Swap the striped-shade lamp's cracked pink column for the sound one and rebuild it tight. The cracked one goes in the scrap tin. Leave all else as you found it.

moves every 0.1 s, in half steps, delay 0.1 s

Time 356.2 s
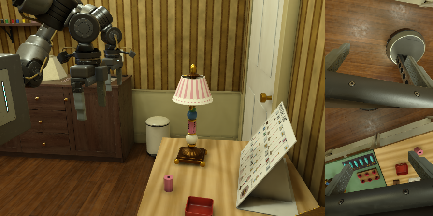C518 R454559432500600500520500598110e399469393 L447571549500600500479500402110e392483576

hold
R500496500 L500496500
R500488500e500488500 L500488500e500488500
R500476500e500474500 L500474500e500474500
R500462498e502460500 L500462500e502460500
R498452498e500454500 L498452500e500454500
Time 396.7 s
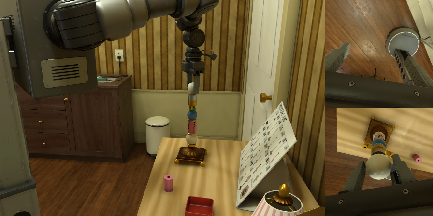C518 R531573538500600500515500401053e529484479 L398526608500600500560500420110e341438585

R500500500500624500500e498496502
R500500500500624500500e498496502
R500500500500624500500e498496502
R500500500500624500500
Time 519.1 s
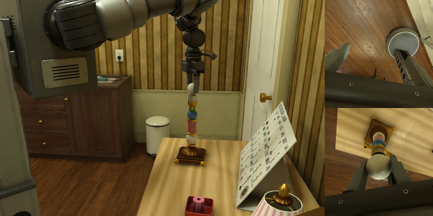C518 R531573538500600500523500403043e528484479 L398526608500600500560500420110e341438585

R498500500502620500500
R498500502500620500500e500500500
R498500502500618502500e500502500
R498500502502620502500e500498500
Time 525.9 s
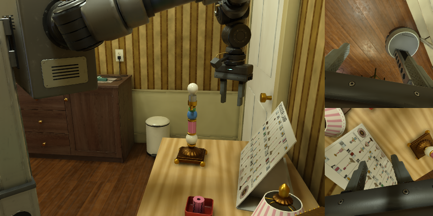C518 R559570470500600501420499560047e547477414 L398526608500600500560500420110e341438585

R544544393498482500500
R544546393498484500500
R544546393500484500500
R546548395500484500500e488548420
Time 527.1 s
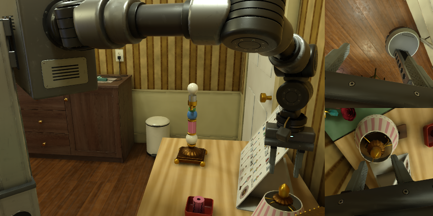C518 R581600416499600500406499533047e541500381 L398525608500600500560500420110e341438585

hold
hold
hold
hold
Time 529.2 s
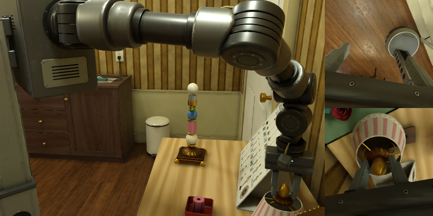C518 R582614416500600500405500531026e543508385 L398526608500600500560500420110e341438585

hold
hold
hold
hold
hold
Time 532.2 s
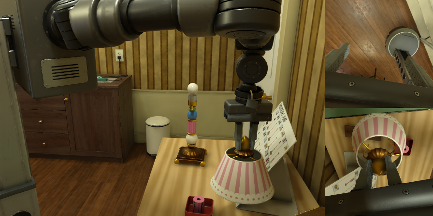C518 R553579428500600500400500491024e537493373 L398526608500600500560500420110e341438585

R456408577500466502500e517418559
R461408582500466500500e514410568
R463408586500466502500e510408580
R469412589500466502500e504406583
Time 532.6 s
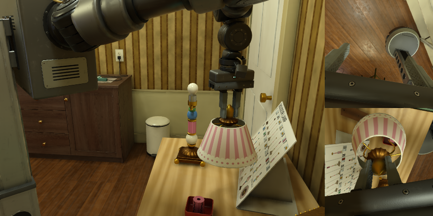C518 R547564441500600500404500472024e539481382 L398526608500600500560500420110e341438585

R470416591500466502500e499414585
R474418595500466500500e495424586
R476420598502466500500e487422589
R479424600502468500500e478422592
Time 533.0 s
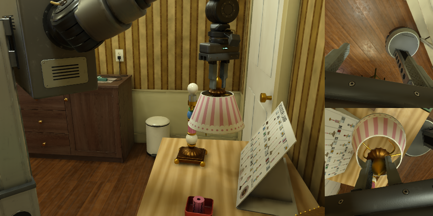C518 R540546461499600500415499448024e539461402 L398526608500600500560500420110e341438585

R481426600500468500500e474428593
R483430605500466500500e474442595
R484434607502466500500e472452595
R486438607502466500500e468458597
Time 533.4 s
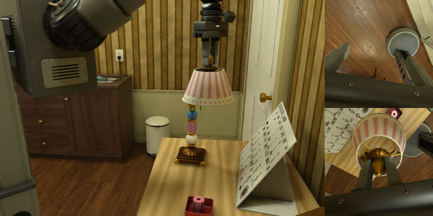C518 R538533479499600499426499432024e535451416 L398526608500600500560500420110e341438585

R486442609502468500500e463462602
R488446611500468500500
R490452614500468500500
R493458618500466500500
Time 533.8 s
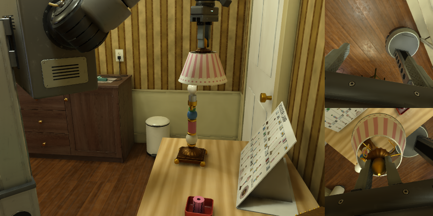C518 R535521503499600499446499416024e526442442 L398526608500600500560500420110e341438585

R495468620502466500500
R497482619502468500500
R500496613502470498500
R502514595502474498500
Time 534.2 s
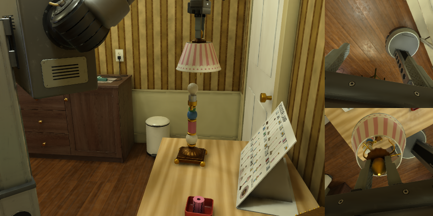C518 R534517526498600499466499406024e515443466 L398526608500600500560500420110e341438585

R503532571502478498500
R505552543500482500500
R505566521500484500500
R503576506
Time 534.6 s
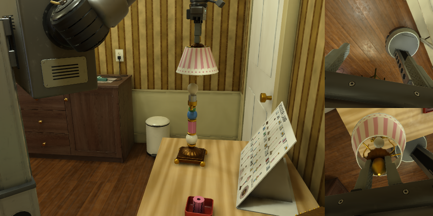C518 R535524537499600499477499403024e511448476 L398526609500600500560500420110e341438585

R502576500
R500562498
R498540498
R498516500
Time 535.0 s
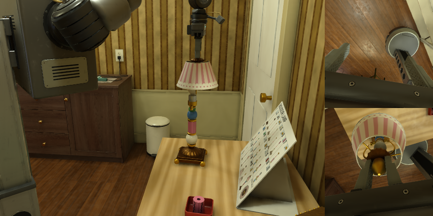C518 R535538537499600499480499402024e517456477 L398526608500600500560500420110e341438585

hold
hold
hold
hold
hold
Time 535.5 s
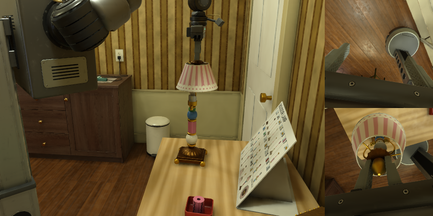C518 R535539537499600500480499402024e518457477 L398526608500600500560500420110e341438585

hold
R500500498
hold
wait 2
R492504501
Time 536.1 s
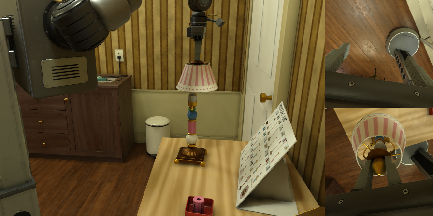C518 R535540537499600500480499402024e518457477 L398526608500600500560500420110e341438585

R486510502
R480526501
R480538501500502500500
R486542502
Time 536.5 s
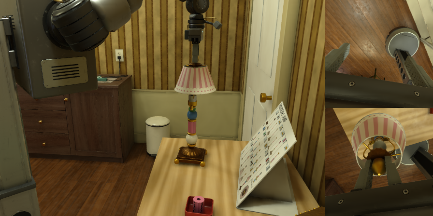C518 R532543537499600499480499402024e518458477 L398526608500600500560500420110e341438585

R494534501
R498526500
R500516500
R500510500
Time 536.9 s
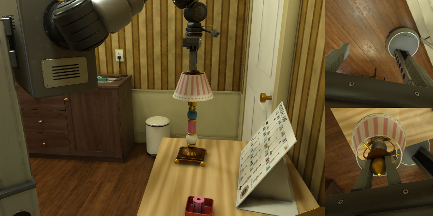C518 R531550538499600499479499402024e520462478 L398526608500600500560500420110e341438585

R500508498
hold
hold
R500498500
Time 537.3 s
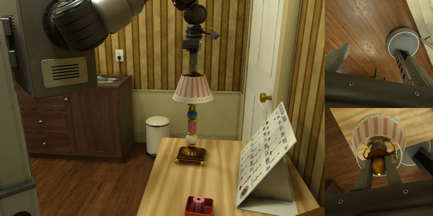C518 R531551538499600499479499402024e521463478 L398526608500600500560500420110e341438585

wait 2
R500506500
R500514500
R500520498
R500518498
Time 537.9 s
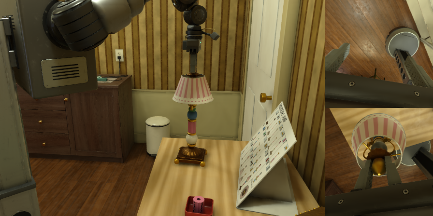C518 R531553538499600499479499402024e522465478 L398526608500600500560500420110e341438585

hold
hold
hold
hold
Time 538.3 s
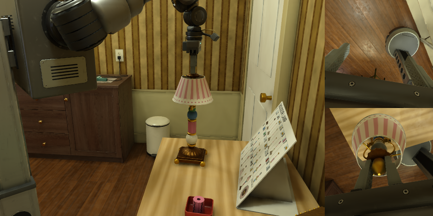C518 R531553538499600500479500402024e522465478 L397526608500600500560500420110e341438585

hold
R500512500
R500506502
R500502502
R498496500
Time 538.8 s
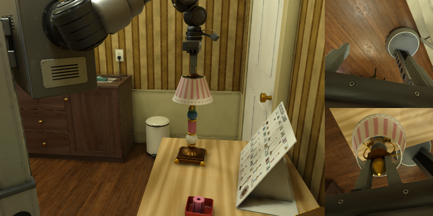C518 R531553538499600500479499402024e522465478 L398526608500600500560500420110e341438585

R498496500
hold
hold
R498496500500500500518
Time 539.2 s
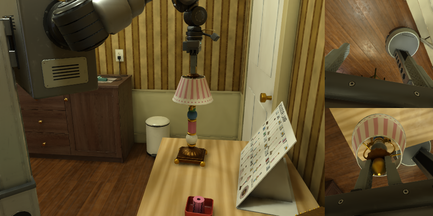C518 R531553538499600500479500402024e522464478 L398526608500600500560500420110e341438585

hold
hold
hold
hold
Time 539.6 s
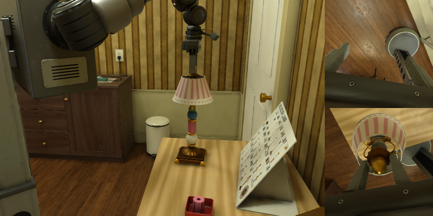C518 R531552538499600500479500402042e522464478 L398526608500600500560500420110e341438585

R500490500
R500476500
R500456500
R496444498
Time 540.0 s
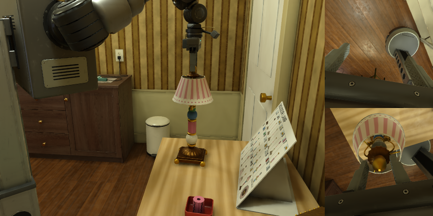C518 R531548538499600500479500402042e520462477 L398526608500600500560500420110e341438585

R481444488e486456482
R463450477
R438462462
R419472452
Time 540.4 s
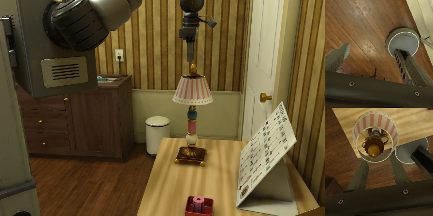C518 R526539535499600500479500402042e519455474 L398526608500600500560500420110e341438585

R414484447500500500500
R421490452
R442496464500500500500
R463500477
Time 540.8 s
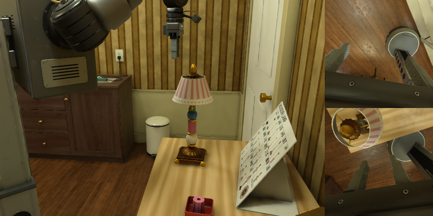C518 R511536526500600500479500402042e521450466 L398526608500600500560500420110e341438585

R483502490
hold
hold
hold
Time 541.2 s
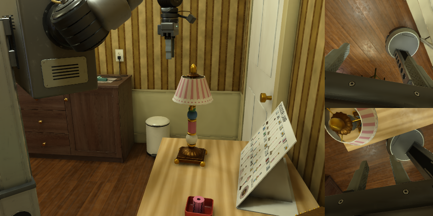C518 R507536524500600500479500402042e522450465 L398526608500600500560500420110e341438585

hold
hold
hold
hold
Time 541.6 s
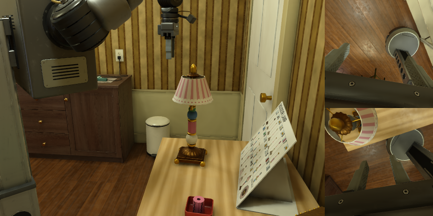C518 R507536524500600500479500402042e522450465 L398526608500600500560500420110e341438585

hold
hold
hold
hold
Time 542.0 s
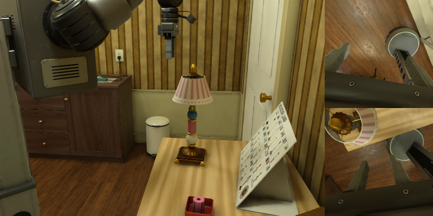C518 R507536524500600500479500402042e522450465 L398526608500600500560500420110e341438585

done
